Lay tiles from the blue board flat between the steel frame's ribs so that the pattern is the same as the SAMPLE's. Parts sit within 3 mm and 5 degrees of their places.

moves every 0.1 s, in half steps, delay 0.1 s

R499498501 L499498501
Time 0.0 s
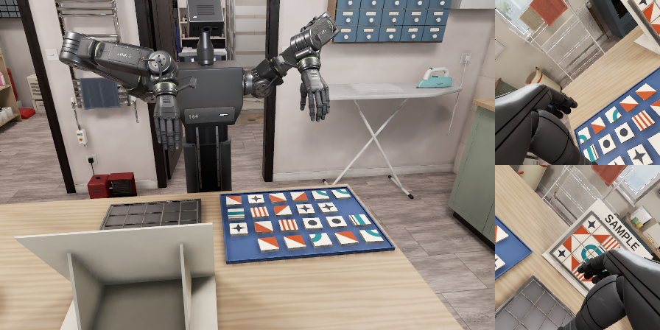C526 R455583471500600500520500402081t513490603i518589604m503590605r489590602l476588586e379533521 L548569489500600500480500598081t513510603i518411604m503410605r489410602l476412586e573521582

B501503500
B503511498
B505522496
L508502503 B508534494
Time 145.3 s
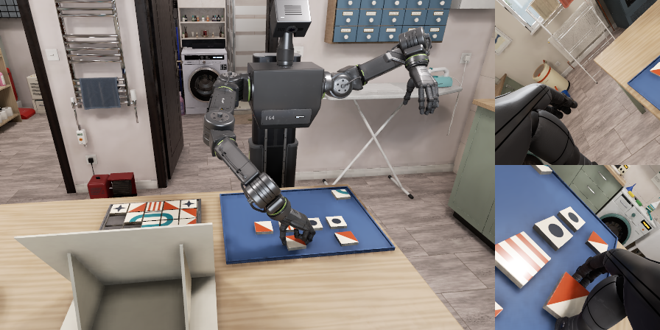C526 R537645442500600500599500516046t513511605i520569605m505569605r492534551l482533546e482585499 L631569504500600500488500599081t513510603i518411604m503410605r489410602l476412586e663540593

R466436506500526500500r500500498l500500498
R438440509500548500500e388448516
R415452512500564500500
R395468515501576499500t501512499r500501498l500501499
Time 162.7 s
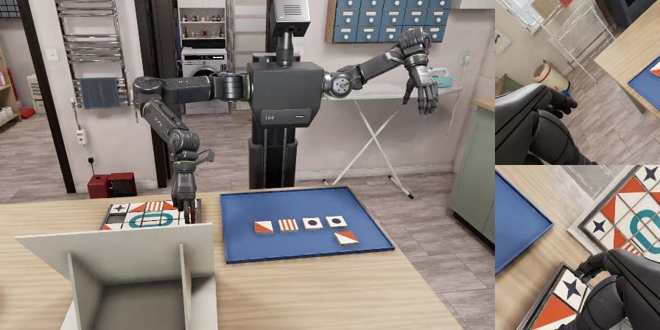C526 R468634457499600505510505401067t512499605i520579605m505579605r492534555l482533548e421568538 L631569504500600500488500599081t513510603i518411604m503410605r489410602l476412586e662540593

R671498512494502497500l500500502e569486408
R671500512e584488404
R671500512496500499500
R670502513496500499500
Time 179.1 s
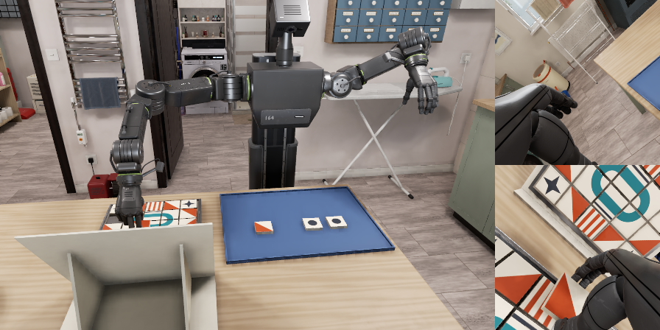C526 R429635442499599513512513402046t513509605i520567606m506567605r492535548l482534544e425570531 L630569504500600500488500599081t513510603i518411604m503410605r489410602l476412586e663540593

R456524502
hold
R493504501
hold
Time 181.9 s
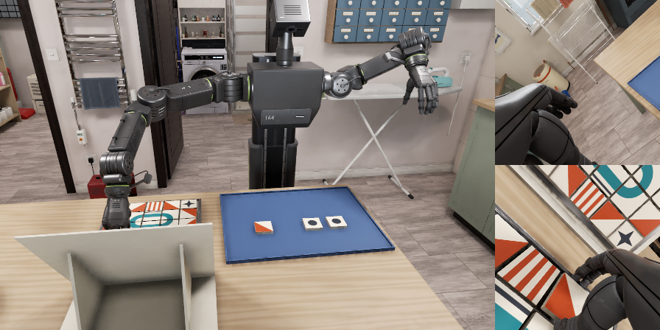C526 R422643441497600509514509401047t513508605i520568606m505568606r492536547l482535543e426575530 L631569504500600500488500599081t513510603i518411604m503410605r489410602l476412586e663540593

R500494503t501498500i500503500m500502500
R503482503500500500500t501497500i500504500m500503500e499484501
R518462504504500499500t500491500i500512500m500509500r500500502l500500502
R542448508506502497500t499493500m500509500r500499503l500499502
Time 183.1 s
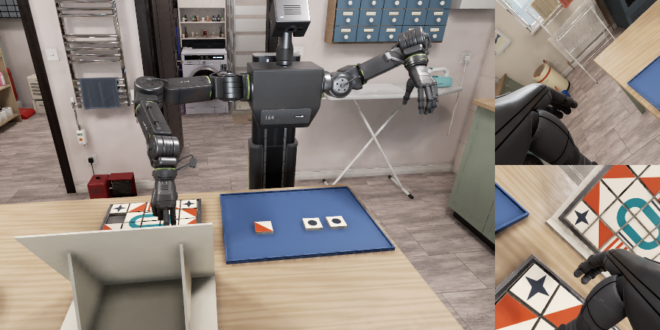C526 R456634447498600506511506401067t513499605i520579605m505579606r492534555l482533549e423567534 L631569504500600500488500599081t513510603i518411604m503410605r489410602l476412586e663540593

R661498533494502497500
R661500533494502497500e551494438
R663504532e563494428
R660506532496502499500e577496422
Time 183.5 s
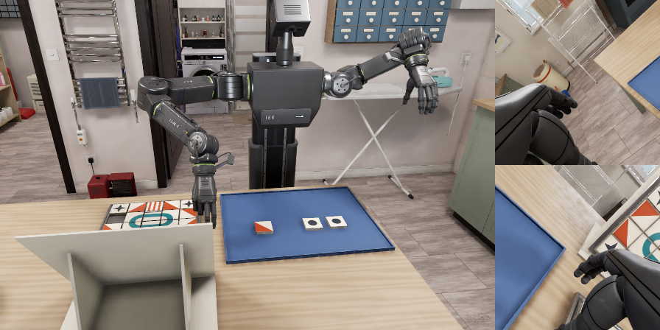C526 R482634452499600502510502401067t513499605i520579605m505579606r492534555l482533550e429566526 L631569504500600500488500599081t513510603i518411604m503410605r489410602l476412586e663540593

R649510529e585502423
R632518526499502499500e580506433
R603532521499502499500e572518445
R574544517e558524459
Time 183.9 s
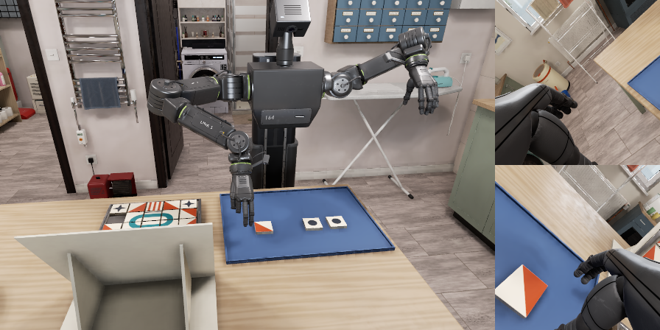C526 R507635457499600500509500400067t513499605i520579605m505579606r492534555l482533550e441566514 L631569504500600500488500599081t513510603i518411604m503410605r489410602l476412586e663540593

R542538511
R518524507
hold
hold
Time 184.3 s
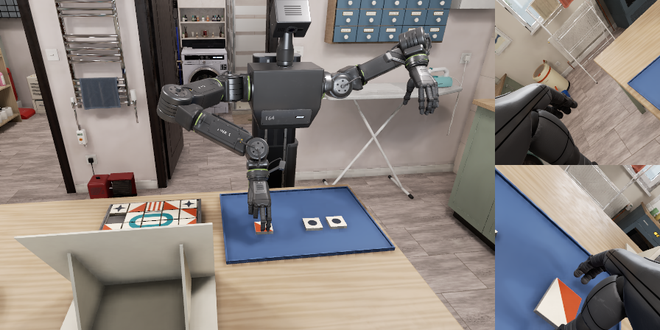C526 R517641459500600500508500400067t513499605i520579605m505579606r492534555l482533550e449569509 L631569504500600500488500599081t513510603i518411604m503410605r489410602l476412586e662540593

hold
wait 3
R496500501
hold
hold
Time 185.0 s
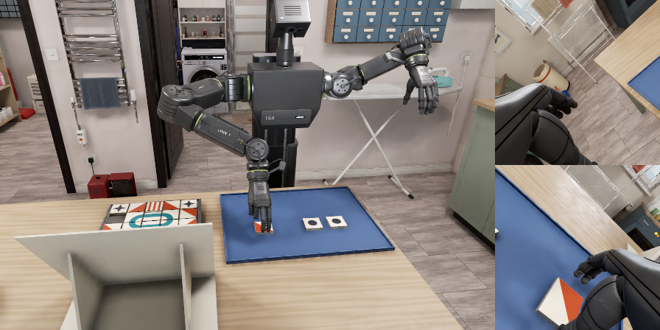C526 R517642459500600500509500400067t513499605i520579605m505579606r492534555l482533550e449569509 L631569504500600500488500599081t513510603i518411604m503410605r489410602l476412586e662540593

hold
R499498501
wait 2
R499514501t500504500i500493501m500495500
R500528500t500510500i500488501m500489500
R500532500t500511499i500489500m500489499
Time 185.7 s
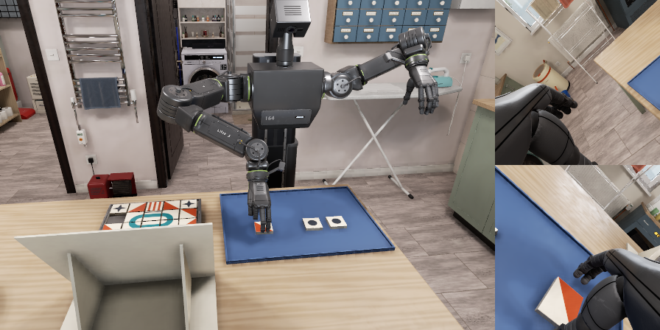C526 R517643459500600500509500400063t513501605i520576605m505577606r492534555l482533550e449569509 L631569504500600500488500599081t513510603i518411604m503410605r489410602l476412586e662540593

R499524501t500510500i500497500m500495500
Rt500503500i500498500m500497500
hold
Rt500506500i499494499m500495499r500500499l500500499
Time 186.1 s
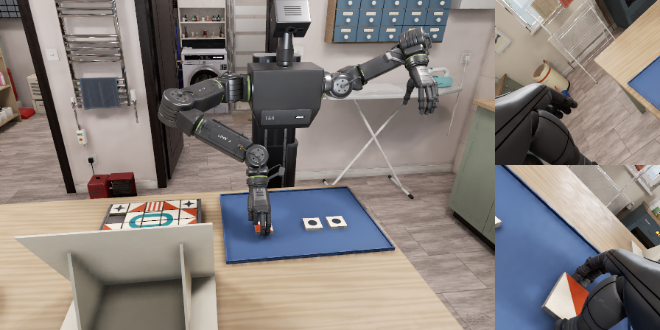C526 R517646459500600500509500400048t513508605i520568606m505569605r492534555l482533550e450572508 L631569504500600500488500599081t513510603i518411604m503410605r489410602l476412586e662540593

R499502501t501511499i499493499m500493498r500500497l500500498
Ri499493499
R499498501t501513499m500494499l501500498
R499486501i500493500r500500498l501500498
R496472501500502500500r500500498
R479450504500510500500r500500498l500500498
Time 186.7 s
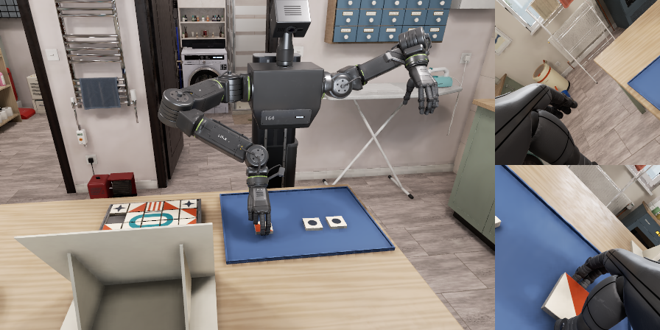C526 R517646459500600500509500400046t513509605i520567605m505567605r492534552l483533547e449572508 L631569504500600500488500599081t513510603i518411604m503410605r489410602l476412586e662540593

R455436506500520500500e466464523
R418440509500536500500i499493499r500500498l500500498e452466534
R387454512500548500500e441474545
R360470513503558500500
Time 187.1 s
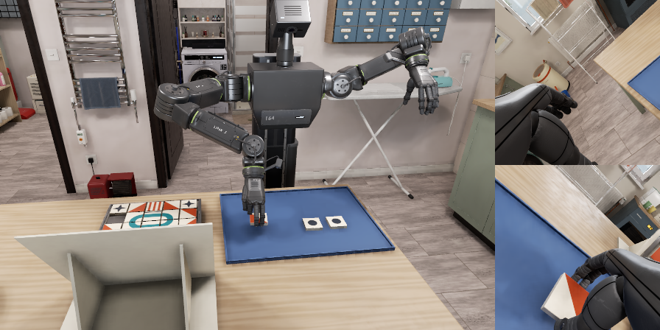C526 R509637459500600500496500400046t513509605i520567606m505567605r492534550l482533545e442567513 L631569504500600500488500599081t513510603i518411604m503410605r489410602l476412586e662540593

R343480513503562500500r499501498l500501499
R335488513503562500500
R332494516503562500500e432504574
R329496516504562499500e438508574
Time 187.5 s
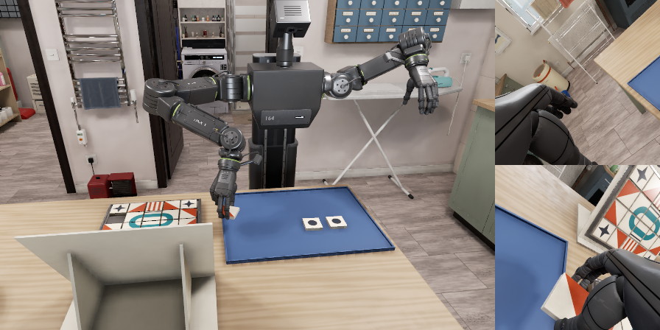C526 R484634461501600501464501407046t513509605i520567606m505567605r491535548l482534544e430567525 L631569504500600500488500599081t513510603i518411604m503410605r489410602l476412586e662540593

R329498516504564499500r500501499l500501499e448508570
R329498516506564497500e452508571
R329500516506564497500e462512561
R329500516506562497500e468512558
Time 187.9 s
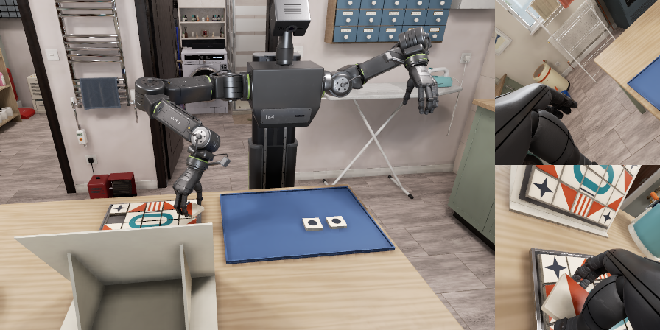C526 R461633463503600503438504422046t513509605i520567606m505567605r491535547l482535543e423568534 L631569504500600500488500599081t513510603i518411604m503410605r489410602l476412586e663540593

R329500516504562496500e475506551
R329502516506562494500e479508541
R332504516504564493500e487506530
R343506516504564493500
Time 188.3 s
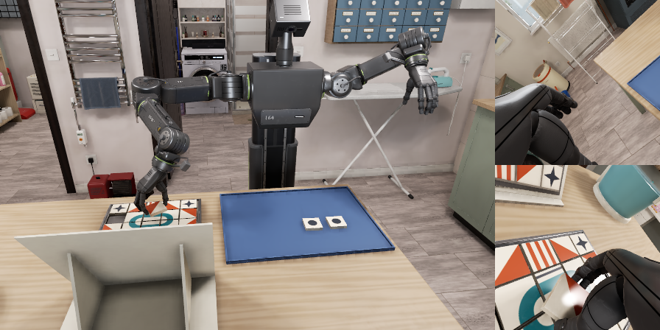C526 R430634465508600504413509451046t513509605i520567606m505567605r492536547l482535543e418570544 L631569504500600500488500599081t513510603i518411604m503410605r489410602l476412586e663540593

R359510515503560494500
R388520513501550496500
R419528510500538497500
R453524507500524500500
